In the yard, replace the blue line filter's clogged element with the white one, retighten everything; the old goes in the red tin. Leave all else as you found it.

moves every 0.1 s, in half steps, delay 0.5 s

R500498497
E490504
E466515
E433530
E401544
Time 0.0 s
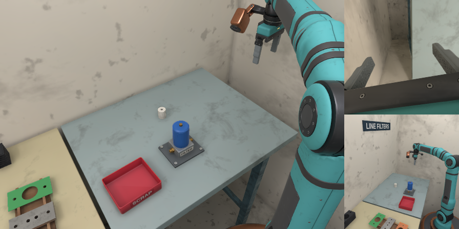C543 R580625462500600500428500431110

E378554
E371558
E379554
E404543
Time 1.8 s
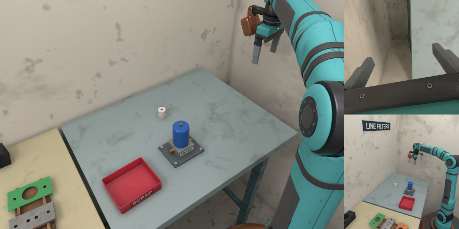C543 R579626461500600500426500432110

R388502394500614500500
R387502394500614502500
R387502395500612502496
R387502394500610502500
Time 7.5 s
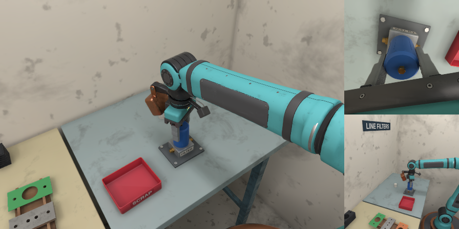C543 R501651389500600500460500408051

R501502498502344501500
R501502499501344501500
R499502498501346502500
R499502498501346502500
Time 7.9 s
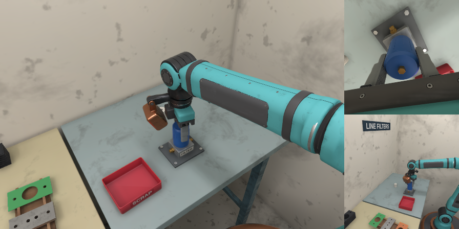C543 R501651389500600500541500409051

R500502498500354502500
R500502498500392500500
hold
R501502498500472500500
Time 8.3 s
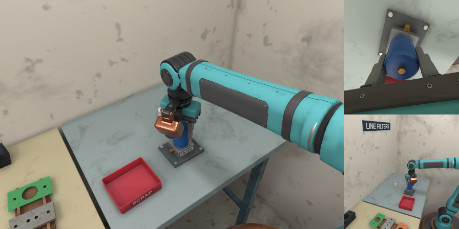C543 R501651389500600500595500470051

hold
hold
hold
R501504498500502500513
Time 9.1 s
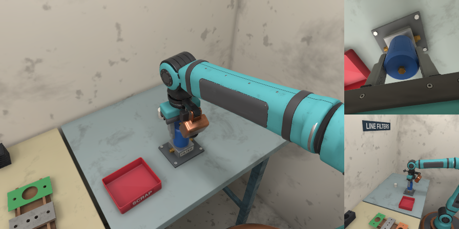C543 R501651389500600500589500546051

R501500498499642502500
R502500500500648502500
R502500500500650500500
R502498499500652500500
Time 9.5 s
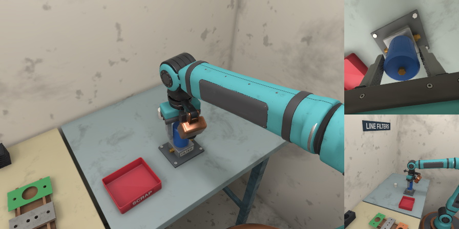C543 R501652389500600500594500533064

R502498499500652500500
R501498499501652501500
R501500498502650501500
R501500498500650500500
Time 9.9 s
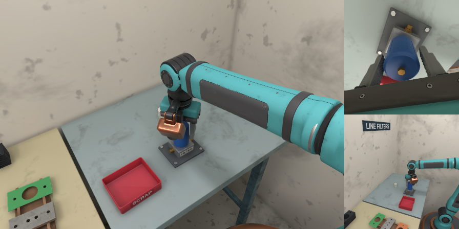C543 R501652389500600500591500459064

R500500498500650500500
R500500498500652502500
R500498498500652502500
R502498499501652502500
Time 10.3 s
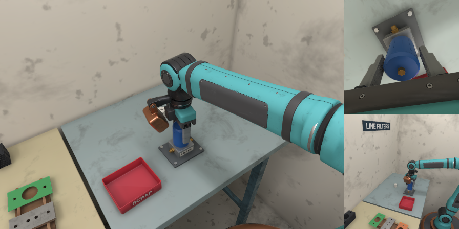C543 R501652389500600500531500405064

R502500499500650500500
R501500499500650500500
R501500498500650500500
R501500498500650500500
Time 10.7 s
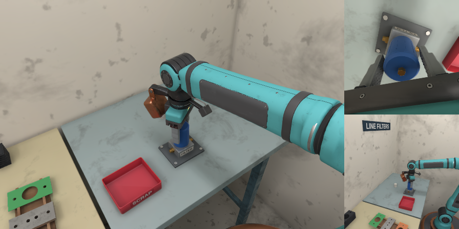C543 R501652389500600500442500418064

R500498500500652500500
R500500500500652500500
R500500500500652500500
R502500499500650500500
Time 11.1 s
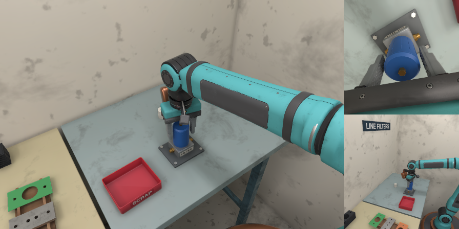C543 R501652389500600500401500487064

R502498499500650500500
R501498498500650500500
R501498498500652500500
R501500498500652500500
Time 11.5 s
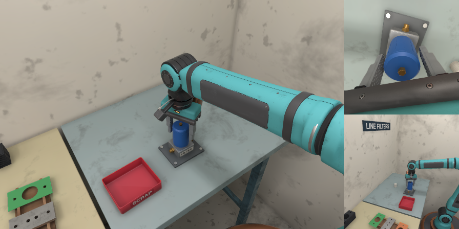C543 R501652389500600500417499556064

R500500498498644500500
R502500500498608500500
R502500499500558500460
R502498499500486500460
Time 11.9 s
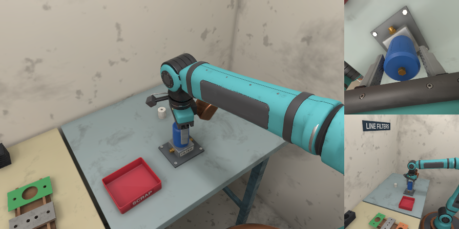C543 R501652389500600501495499600064

R500498500500422500460
R500498500500378500490
R499498498500356500490
R499498498500350500490
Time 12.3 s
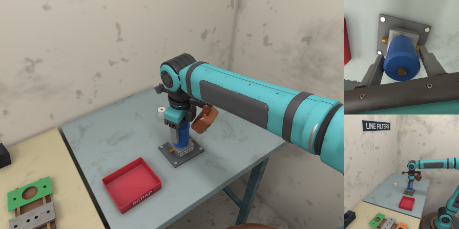C543 R501652389500600500556500583064

R500498498500348500500
R500498498500348500500
R501498498500346500500
R499498497500346500500
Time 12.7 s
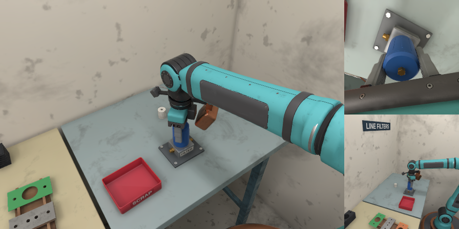C543 R501652389500600500518500598051

R500498497500346500500
R500498497500348500500
R501498497500348500500
R501498496500348500500
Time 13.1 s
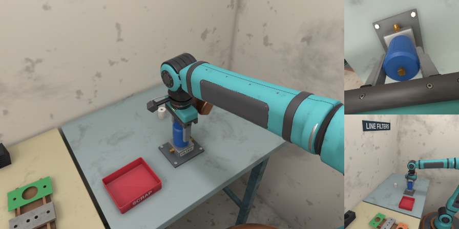C543 R501652390500600500440500580051

R502498496500346500500
R503498497500346498500
R502498496501348498500
R502498497501348498500
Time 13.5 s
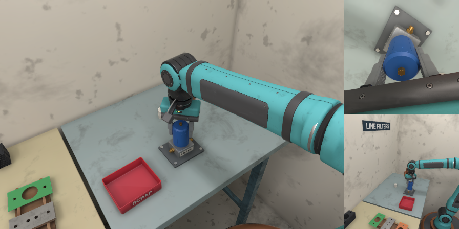C543 R501652390500600500400500499051

R503498497502348499500
R503498498502346499500
R503498497502346499500
R504498498502346500500
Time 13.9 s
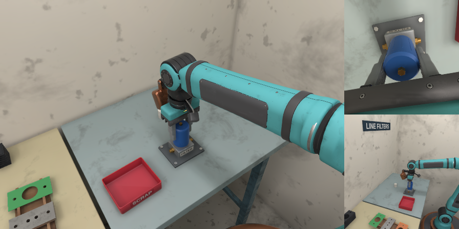C543 R500652389500600500427500432051

R502498498502348500500
R503498499502348501500
R503498499502348501500
R503496500501348501500
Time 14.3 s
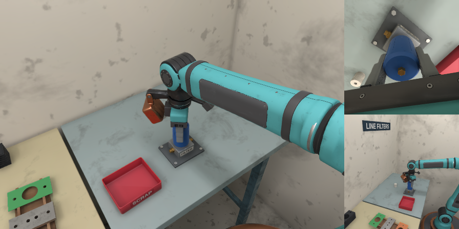C543 R500652389500600500501500400051

R502494499500346500500
R502492499500346500500
R502490500500354500500
R502490500500394500500
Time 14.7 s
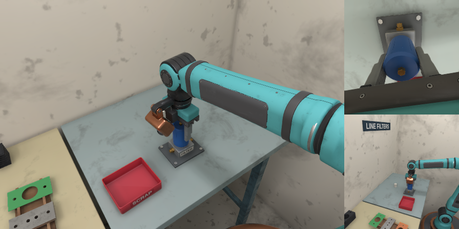C543 R501652389500600500575500434051

R502490500500438500500
hold
hold
hold
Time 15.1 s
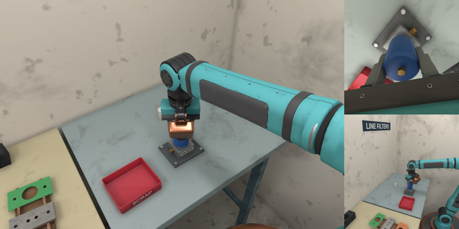C543 R501651389500600500598500521051

hold
R501494498
R500496500500502500513
R500496500500504500500
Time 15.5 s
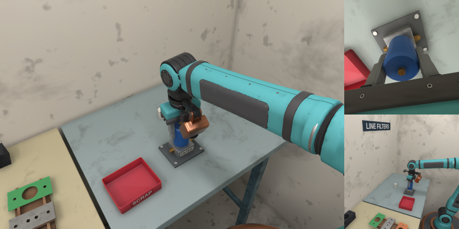C543 R501651389500600500589500546051

R501498498500514500500
R501502498500552500500
R501500498500596500500
R501500498500628500500
R500500500499644502500
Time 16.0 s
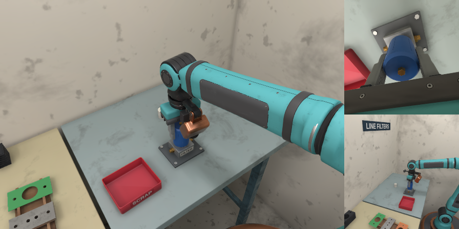C543 R501651389500600500589500546064

R502500500500648502500
R502500500500650502500
R502498499500652500500
R501498497500652500500
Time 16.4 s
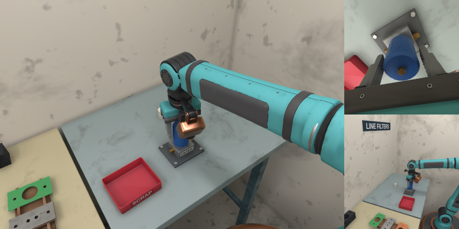C543 R501651389500600500599500517064

R501498499500652500500
R501500498502652501500
R501500498502652501500
R500500498500652500500
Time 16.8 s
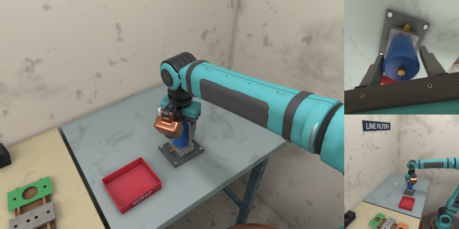C543 R501651389500600500580500440064

R500498498500652500500
R500498500500652500500
R500498500500652500500
R502500499501652502500
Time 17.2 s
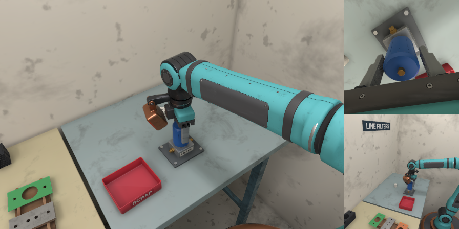C543 R501651389500600500520500402064

R501500499501652501500
R501498498500650500500
R501498498500650500500
R500498500500644500500
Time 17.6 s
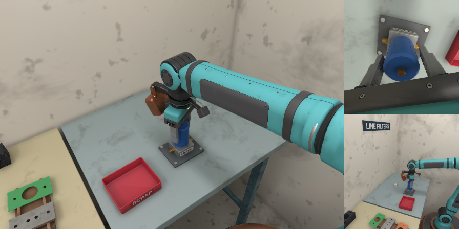C543 R501651389500600500433500426064

R500500500500610500500
R502500499500560500460
R502500499500490500460
R502498499500428500460
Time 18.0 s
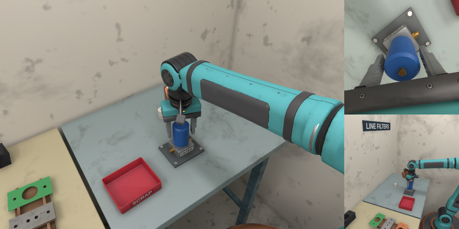C543 R501651389500600500400500499064

R501498497500388500490
R501498497500368500490
R501498498500362500490
R502498498500360500500
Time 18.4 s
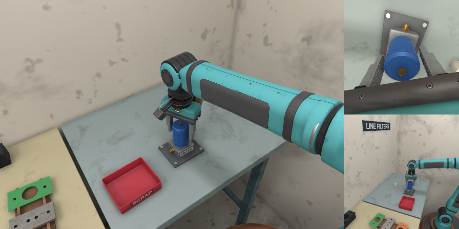C543 R501651389500600500414500552052

R502498498500360500500
R503498499500360500500
R501498498500360500500
R501498498500360500500
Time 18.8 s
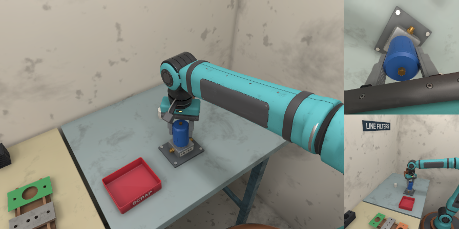C543 R501651389500600500400500497051

R502496499500360500500
R502496499500360500500
R502496499500360500500
R502498500500360500500
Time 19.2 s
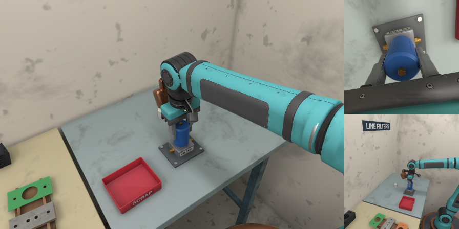C543 R501651389500600500424500436051

R500498498500360500500
R501498498501360498500
R501498498501360498500
R501498498500360500500
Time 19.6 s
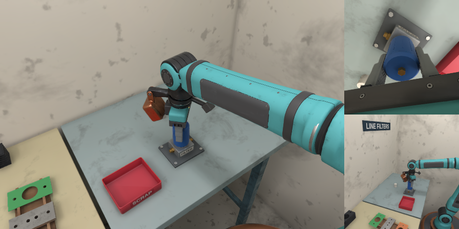C543 R501651389500600500490500401051

R502496499500362500500
R502494499499362498500
R500492500499360498500
R500492500500366498500
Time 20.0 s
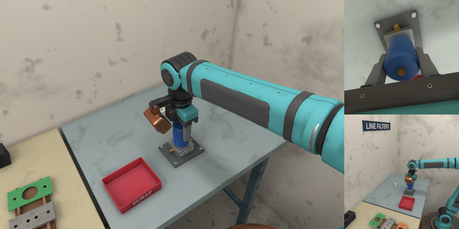C543 R501651389500600500562500421051

R500494500500402500500
R500496498500444500500
hold
hold
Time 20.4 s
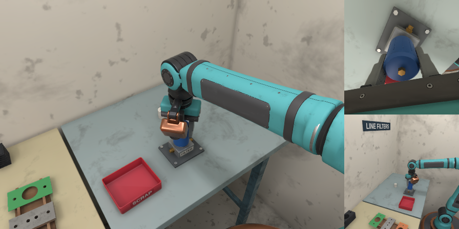C543 R501651389500600500600500495051

hold
hold
R503482499
R503468499500506500500
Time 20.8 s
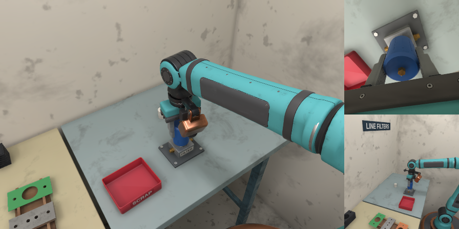C543 R501650389500600500590500543051

R503452499500522500500
R501444498500542500500
R500440500500568500500
R500438500500592500500
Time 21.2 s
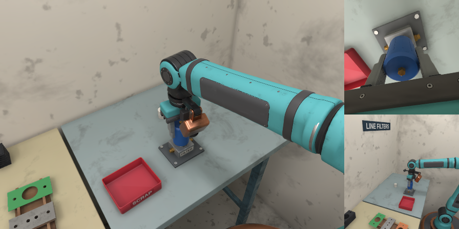C543 R501650389500600500589500546051

R504438501500608500500
R510442502500618500500
R532456510500628500500
R554472520500636502500
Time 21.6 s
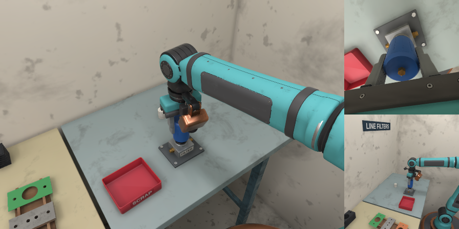C543 R501643389500600500594500534051

R574484530501644502500
R582494531500646500500
R584502533502648499500
R583510533501648498500
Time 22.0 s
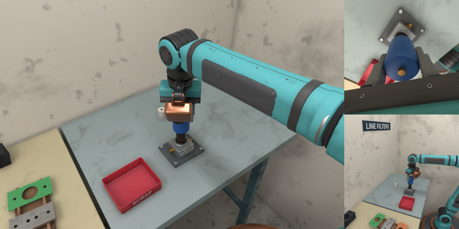C543 R501634389500600500599500484051

R580526532501646498500
R573542529500644500500
R559560523500640500500
R545570517502636500500
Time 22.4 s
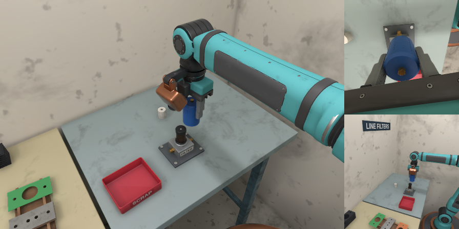C543 R511631393499600500561500420051

R532580512501632497500
R520582507502626499500
R511578504500620500500
R506568499500608500500
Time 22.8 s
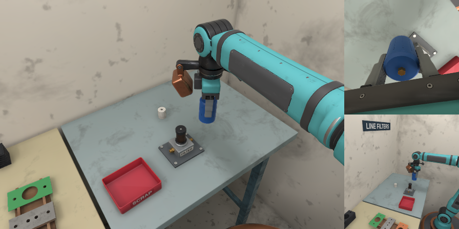C543 R523635399499600500485499401051

R503554499500586500500
R501538498500562500500
R500524498500536500500
hold
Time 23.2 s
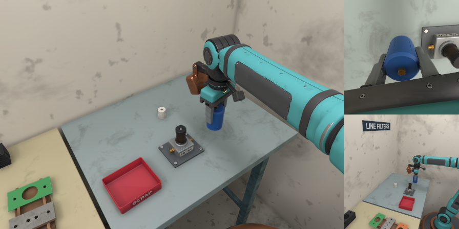C543 R529646401500600500422500437051

hold
hold
hold
hold
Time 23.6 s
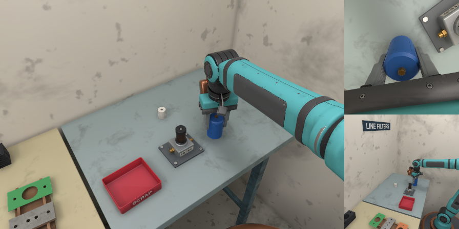C543 R530657401500600500401500486051

R500508498
R500516498500502500500
R502524498
R502526500
R502518500
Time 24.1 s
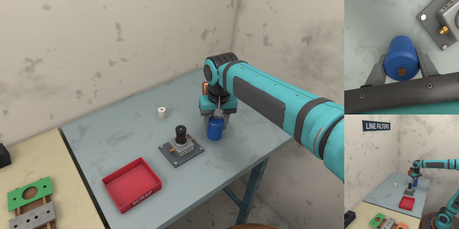C543 R530658401500600500400500491051

R500510500
hold
hold
R500500498500500500517
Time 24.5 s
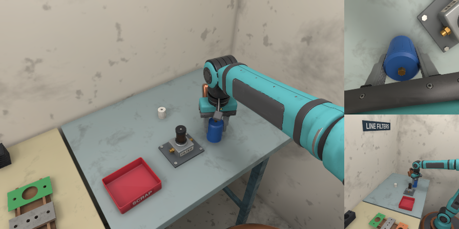C543 R530661401500600500400500492051

R500498498500502500500
R500484498500516500500
R500464500500538500500
R500442500500572500500
R500426500500602500500
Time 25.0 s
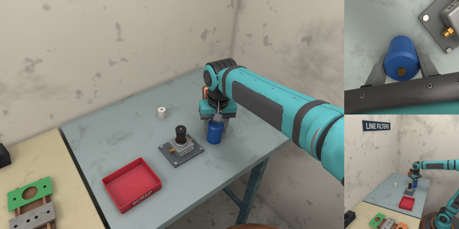C543 R530662401500600500400500492051

R500416498500622500500
R495412495500630500497
R472422486500628500500
R447438475500622500497
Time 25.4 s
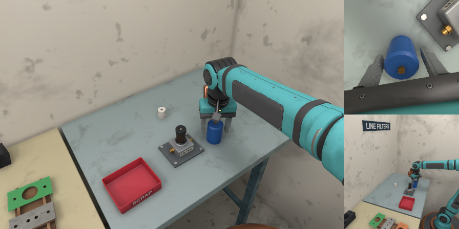C543 R530659401500600500400500504068

R424456468500616500500
R413468463500612500497
R408478461499610502500
R406486460499610502497
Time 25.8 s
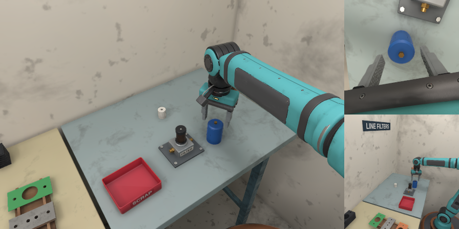C543 R529648401500600500417500556065

R409496462500610502500
R417508464498608502500
R440532475498598502500
R465550485498582501500
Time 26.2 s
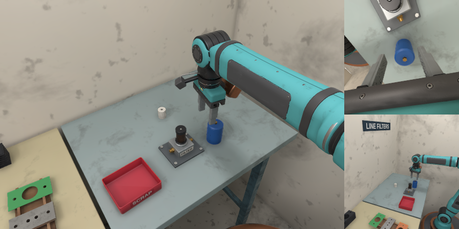C543 R518639396500600501475499597059

R486556493498554501500
R495546496
R501530497500512500500
hold
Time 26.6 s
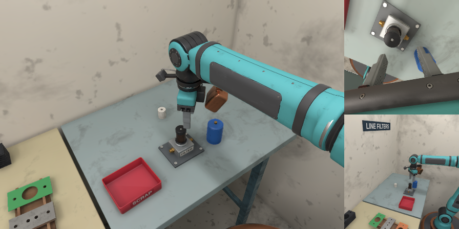C543 R504639390500600501534499594056

hold
hold
hold
R500500500501500502460
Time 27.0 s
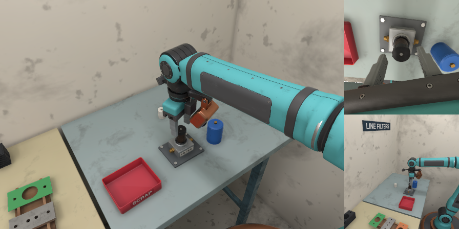C543 R501646389500600500559500580056

R500500500500492503460
R500500500498454501460
R502500499500408500468
R502500499500374500500
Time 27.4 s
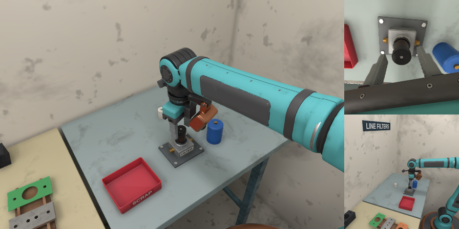C543 R501648389501600500561499579056

R502500499500356500500
R500500500500350500500
R500500498500348500500
R500500498500348500500
